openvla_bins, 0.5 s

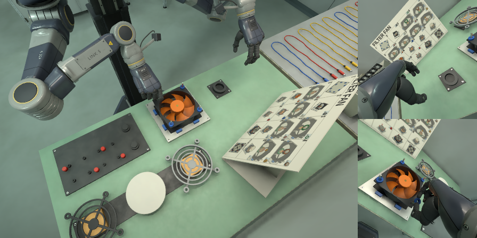R -93 -89 718, 0 47 88, 58 72 -38, 6, tips 18 32 106, 18 61 108, 7 45 65, -10 41 58, -21 41 52. L 248 -251 738, 0 48 88, -51 -76 41, 62, tips 15 -8 124, 23 -85 125, 6 -85 125, -10 -40 66, -22 -39 60. Base. Camera 680, 0 -47 -88

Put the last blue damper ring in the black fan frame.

128 135 139 128 128 128 0 128 128 128 128 128 128 128 128 128 128 128 128 128 128 128 128 128 128 128 128 128 164 128 128 128 128 128 128 128 128 128 128 128 128 128 128 128 128 128 128
